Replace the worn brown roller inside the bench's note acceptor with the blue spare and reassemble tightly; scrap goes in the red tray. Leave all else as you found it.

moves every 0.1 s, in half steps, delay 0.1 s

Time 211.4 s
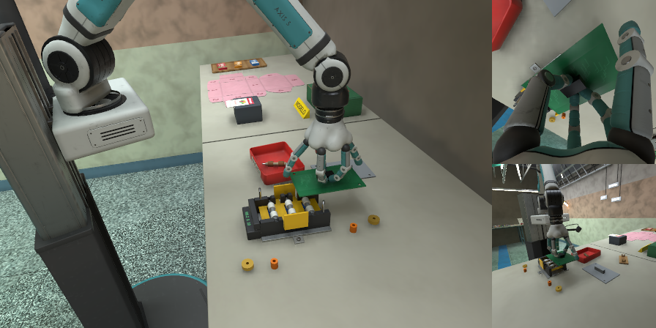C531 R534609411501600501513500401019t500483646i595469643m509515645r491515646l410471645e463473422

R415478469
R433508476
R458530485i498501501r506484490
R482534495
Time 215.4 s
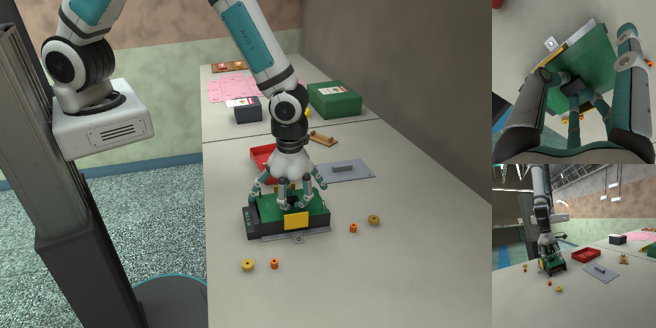C531 R514621404500600503513503401029t500477647i594469644m512518646r487518646l408471644e461472416

R498496499r500501500
R498482499
R496462498i507498495l492497495
R493444492i509497493r499500501l491497494
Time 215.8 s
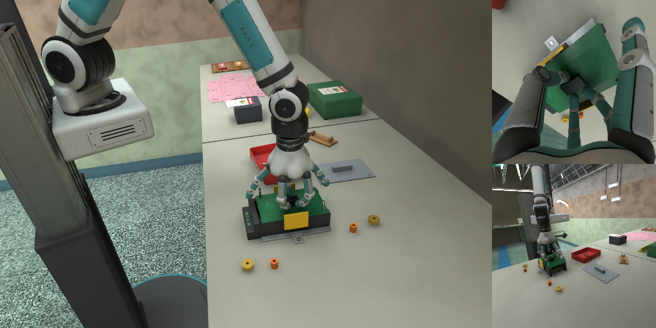C531 R514617403500600503513503401032t500475647i600467640m514519646r486519646l402469640e458470416

R491438479i510497492m501501501l490496493
R481462450498500499500i509497493r499501501l491497493
R469494421497500501500i506498495l493497494
R465516407497500501500i504499497l495498496
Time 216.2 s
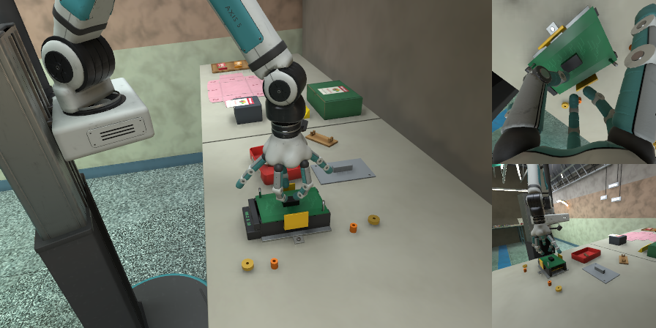C531 R511609396501600503514502401034t500475647i610464632m514520647r485520647l392465633e453465415

R466524405497500501500l497499497
R465528407497500501500i501500499
R466532414496500500500
R474542437
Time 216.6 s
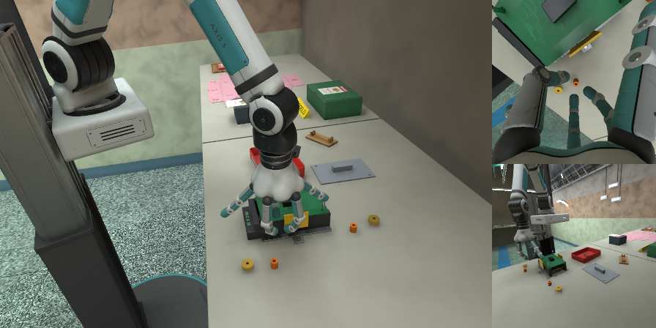C531 R504615375500600501514501401034t500475647i612464630m514520647r485520647l390464632e452468405

R484550462i502499498l498499498
R493544483l498499498
R498532495
R497516501i501500499
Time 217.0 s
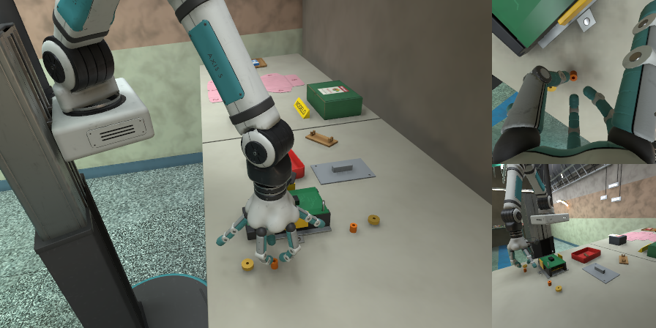C531 R501625367500600500514500401034t500475647i612463630m514520647r485520647l392465633e455475397

Rl496499496
hold
hold
R499514502i502499498
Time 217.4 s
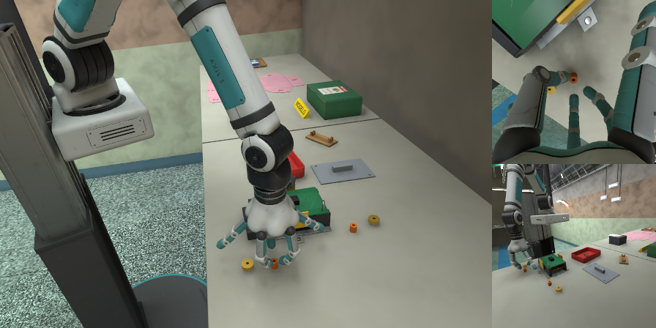C531 R501626367500600500514500401034t500475647i611464631m514520647r485520647l392465633e456476396

R498530504
R497534501
R497528501i501500499
R497516501
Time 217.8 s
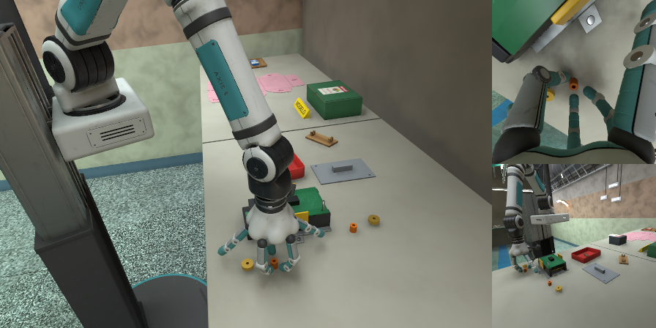C531 R501632368500600500514500401034t500475647i613463629m514520647r485520647l392465633e459480395

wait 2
Rt500502500m499498500r501498500
Rt500505500m497495500r503495500
Rt500509500m495493500r505492500
Rt500511500m494491500r507491500
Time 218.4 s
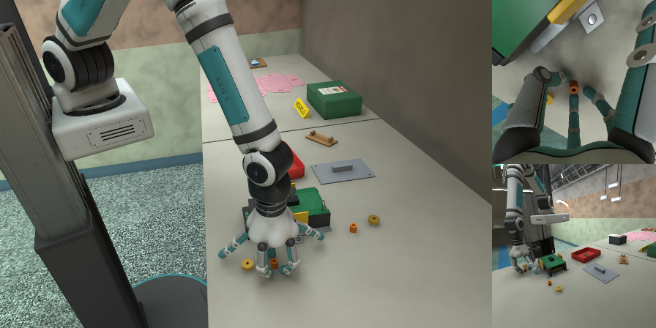C531 R501634368500600500514500401031t500477647i613463629m514519647r486519647l392465633e460481394

Rt500505499m497497499r503497499
Rt500505497i498500502m496495497r504495497l497499497
Rt500510494i495501505m493491494r506491494l499500499
Rt500516491i494502505m491487492r509487492l502501502
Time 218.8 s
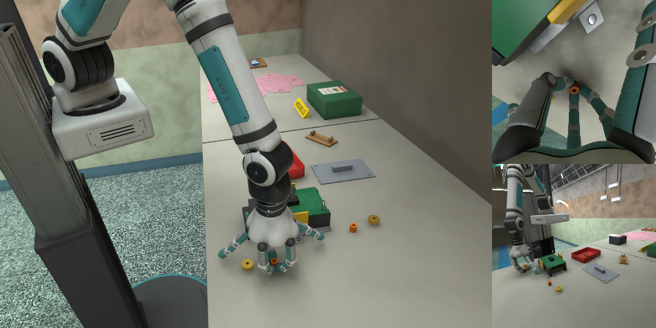C531 R501634368500600500514500401014t500485646i613463629m509512646r491513647l392465633e460481394

Ri494502505m492489493l504501504
Ri494502505l505501504
R499494502i494502505m492490493l505501503
R499480502i494502505l505502503
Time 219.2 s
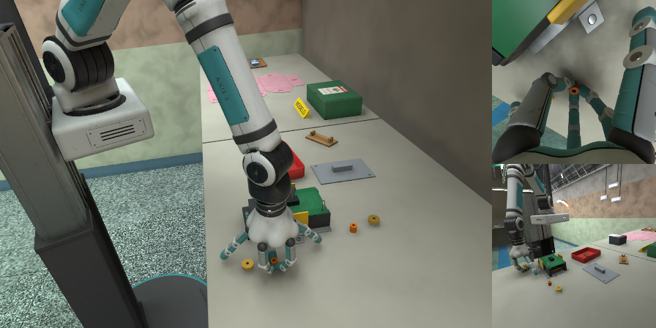C531 R501634368500600500514500401010t500488645i606465635m508510646r492511646l396466637e460481394

R497464501i494502504
R498448504l506502504
R497440510i498501501m491490493l507502504
R495436531i497501502
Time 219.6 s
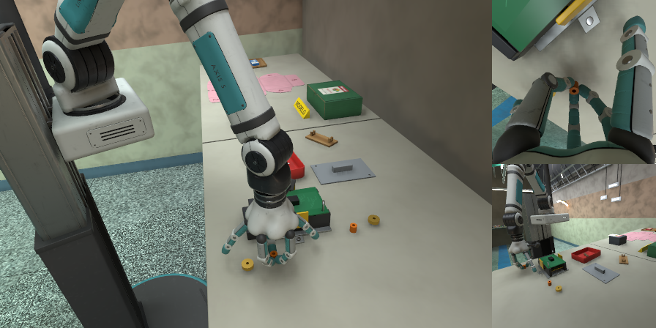C531 R501627368500600500514500401010t500488645i599468640m508510646r492511646l402468640e456477396

R492436554t500513492i495502503
R489446578l503501501
R486456592
R486462599i498501501l503501501
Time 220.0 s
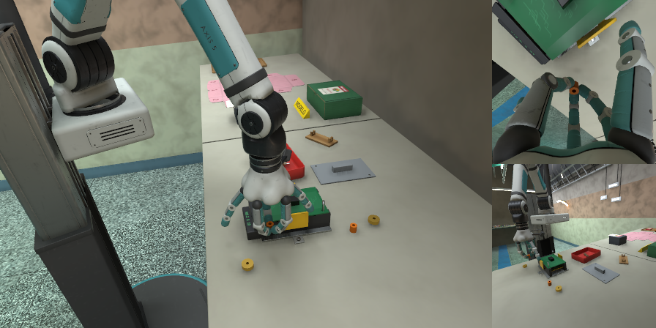C531 R500614379500600500514500401010t500487645i595469643m508510646r492511646l408470644e450466406

R486464599
R487464597
R487470593i498500501m491490492
R488496575
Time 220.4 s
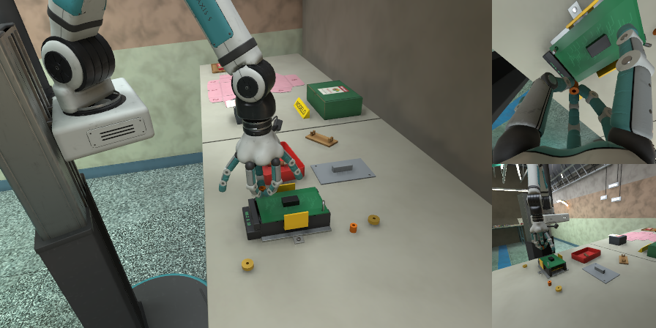C531 R497606400500600499514499401010t500487645i593470644m508510646r492511646l411471645e443458418

R491524552
R495536527
R498532508
R500518500
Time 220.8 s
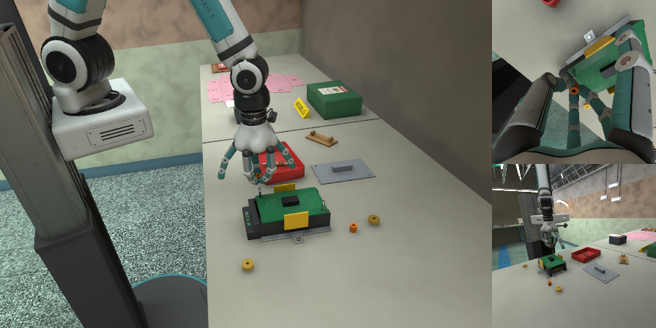C531 R495609412500600499514499401010t500487645i592470644m508510646r492511646l411471645e445458423

hold
hold
hold
R498502499
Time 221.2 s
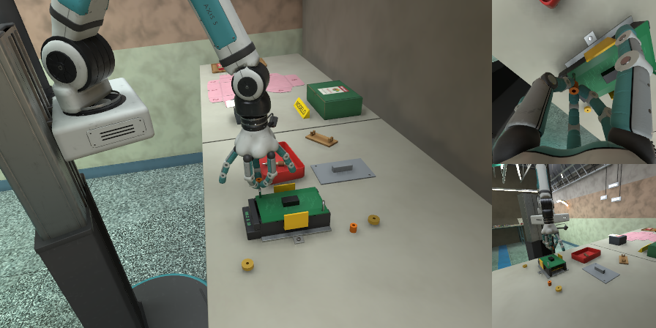C531 R495611412500600500514500401010t500487645i592470644m508510646r492511646l411471645e447460423

R496506498
R498508499
R497508501
R497510501
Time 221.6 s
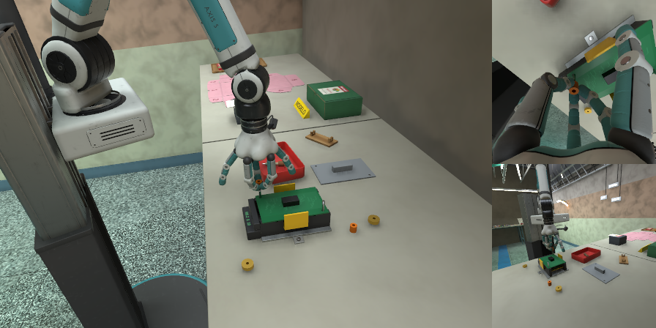C531 R495613412500600500514500401010t500487645i592470644m508510646r492511646l411471645e448461422

R498510499
R498510499
R498508499
R498508499
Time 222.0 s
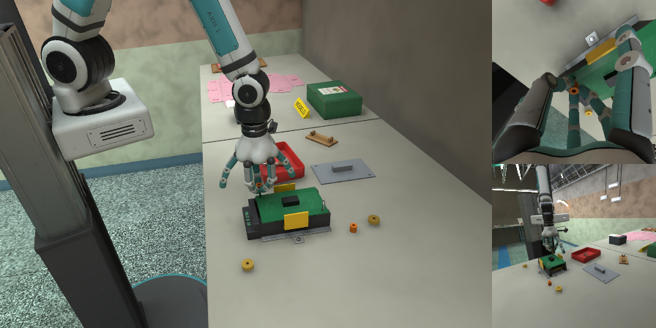C531 R495615412500600500514500401010t500487645i592470644m508510646r492511646l411471645e450462422

R498510499
R498510499r507488492
R500510500
R500508500
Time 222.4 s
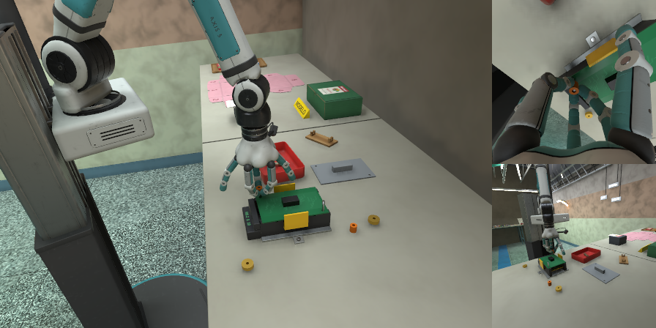C531 R495618412500600500514500401010t500487645i592470644m508510646r492511646l411471645e451463421

R497508501
R497508501
R498510499
R498508499
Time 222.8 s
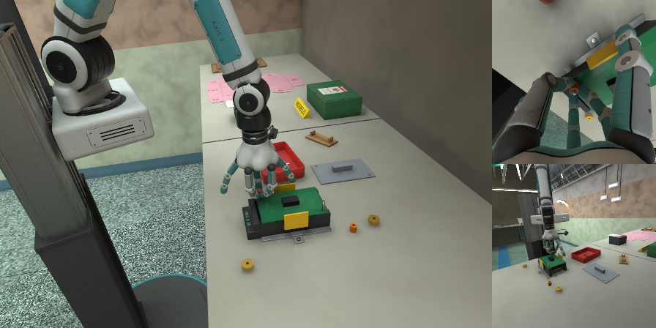C531 R495620412500600500514500401010t500487645i592470644m507510646r491511646l411471645e454465421

hold
hold
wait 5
Rt500507496m495494496r504494496
Rt500501500m500499500r500499500
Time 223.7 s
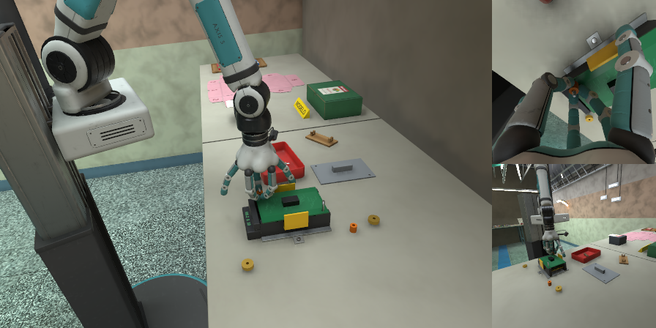C531 R495621412500600500514500401010t500487645i592470644m507510646r491511646l411471645e454465421

Rt500499500m500501500r500501500
R498500499m500501500r500501500
Rt500499499m500501499r499501499
Rm501501499
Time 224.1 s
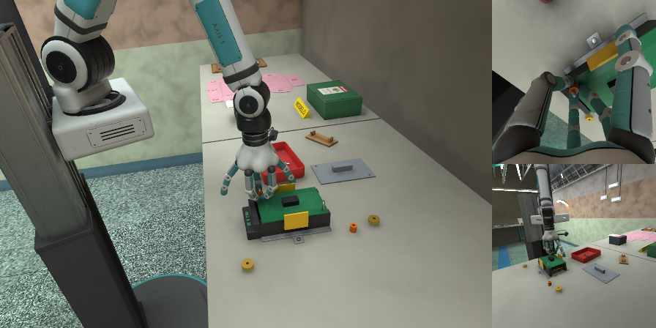C531 R495621412500600500514500401014t500485646i592470644m508512646r491512647l411471645e454465421

Rt500495500i501500499m503504500r496504500l498500499
Rt500493500i511497493m504505500r497505500l489496494
Rt500495501i513496492m503504501l484495491
Ri515495490m502503501
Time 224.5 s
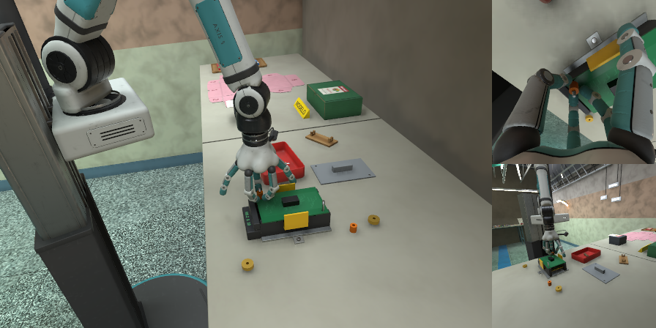C531 R495621412500600500514500401025t500479646i599468640m512516646r488516646l402468640e454465421

R498488499i512496491l488496491
R498470499i509497493l491497492
R501452498
R503436499i503499497
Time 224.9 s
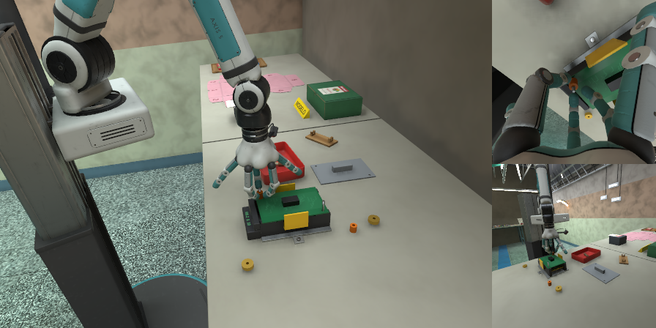C531 R495617412500600500514500401026t500479646i611464631m512517646r487517646l391464632e452464421

R521438491500494500500l498499498
R553460476500484500500i503499497
R581484466500476500500
R595504462501474503500
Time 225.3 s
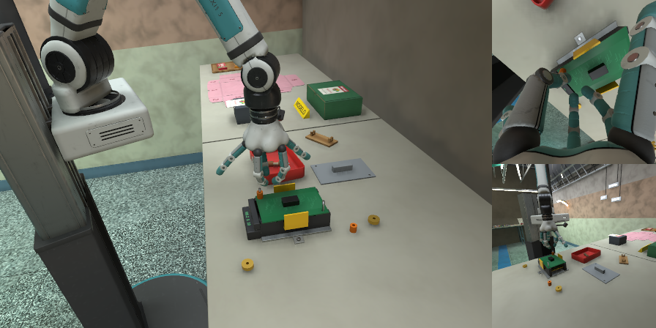C531 R504606409501600500522500402027t500479646i611464631m512517646r487517646l388463629e446459422

R599514462500474500500
R599516462500472500500
R597514461500472500500
R596514460499472497500
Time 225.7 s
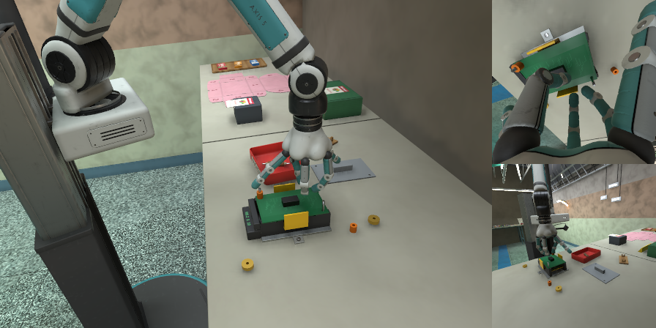C531 R525609401499600500541501409027t500479646i612464630m512517646r487517646l388463629e458469418

R592518463499472497500
R587526464499472497500
R569540473499478497500
R542554484
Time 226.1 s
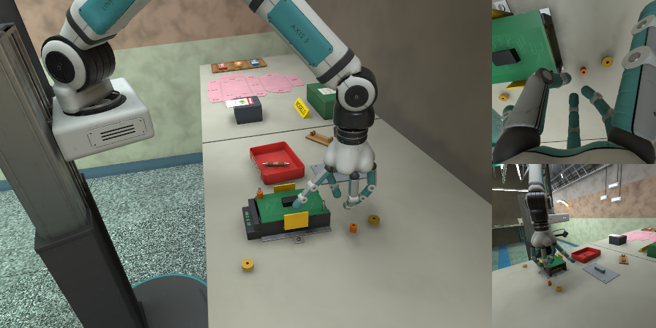C531 R545615392500600500559500419027t500479646i612464630m512517646r487517646l388463629e470483413

R519556494
R503544499500500500500
R497524501
R497508501
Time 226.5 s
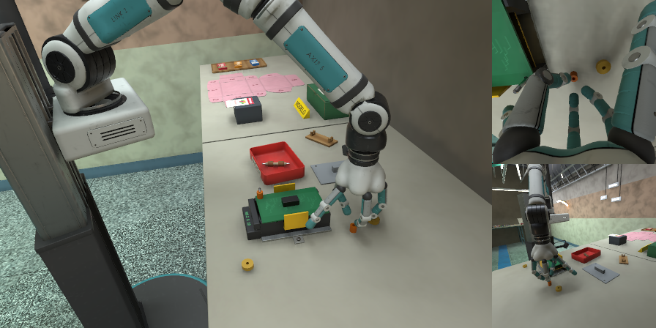C531 R550626391499600500561501421027t500479646i612464630m512517646r487517646l388463629e476495411

hold
hold
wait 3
R496496503
hold
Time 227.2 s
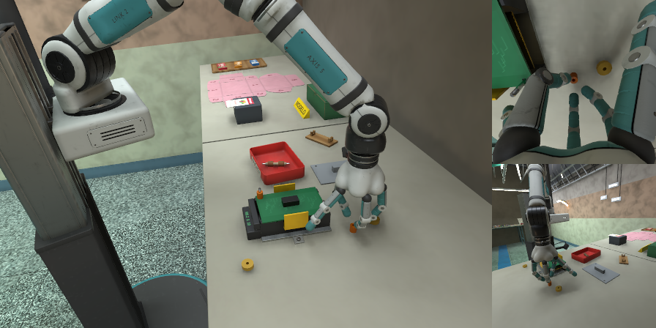C531 R550626391500600500561500421027t500479646i612464630m512517646r487517646l388463629e477495411

hold
hold
R498514499
R498530499499500497500
R497534501
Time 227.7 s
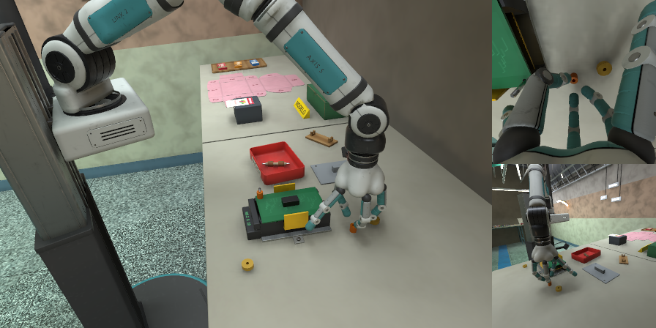C531 R550627391500600500561500421027t500479646i612464630m512517646r487517646l388463629e477496411

R497528501
R497514501
R497504501
hold
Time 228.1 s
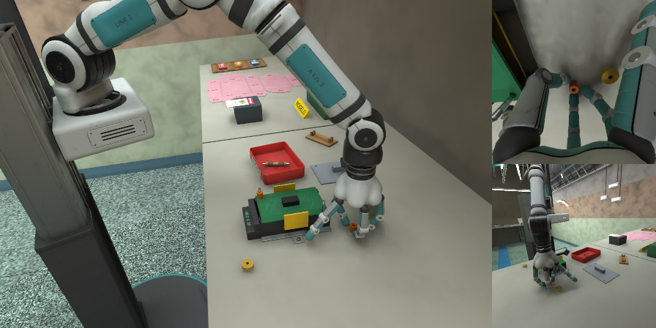C531 R550634391500600500561500421027t500479646i612464630m512517646r487517646l388463629e478500411

hold
Rt500503500i501500499m498497500r501498500
Rt500507500m496495500r504495500
Rt500510500m494492500r506493500
Rt500505500m497496500r506493500
Rt500505500i502499498m497495500r503496500
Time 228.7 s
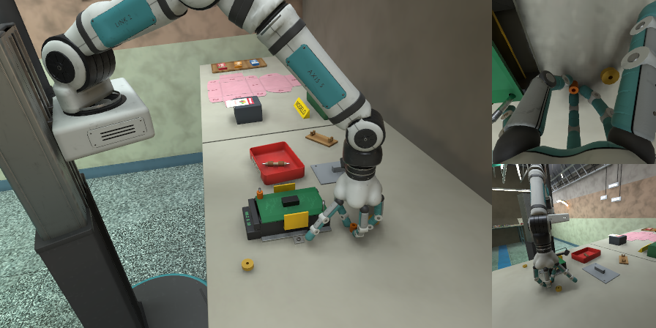C531 R550634391501600500561499421017t500485647i611464631m509513647r490514646l388463629e478500411

Rt500504497m498497497r501498498
Rt500511494i499500500m494493495r504494495l503501503
Rt500516489i496501504m492489491r507489491l505502505
Rt500516490i493502506m492489492r508488492l506502505
